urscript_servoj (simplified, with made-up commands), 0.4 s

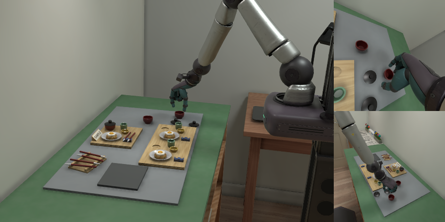R joints 20 45 -12 106 -22 -8 32, 524 -257 77, 0 0 -100, 82 -57 0, 36, tips 15 12 124, 15 81 125, 6 44 74, -10 40 66, -22 39 60. Torso joints 775. Base. Camera 211 1467 689, 20 -92 -34, -98 -22 3
servoj([0.3482, 0.7855, -0.2086, 1.8568, -0.3829, -0.1381, 0.5576])
rq_move(160)
set_thumb([0.015, 0.012, 0.124])
set_index([0.015, 0.081, 0.125])
set_middle([0.006, 0.044, 0.074])
set_ring([-0.010, 0.040, 0.066])
set_little([-0.022, 0.039, 0.060])
set_torso([0.775])
set_base([0.000, 0.000, 0.0000])

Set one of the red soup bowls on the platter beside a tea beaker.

servoj([0.3541, 0.8510, -0.2524, 1.7957, -0.3356, -0.1339, 0.5820])
rq_move(162)
set_thumb([0.015, 0.013, 0.124])
set_middle([0.006, 0.044, 0.073])
set_little([-0.021, 0.039, 0.059])
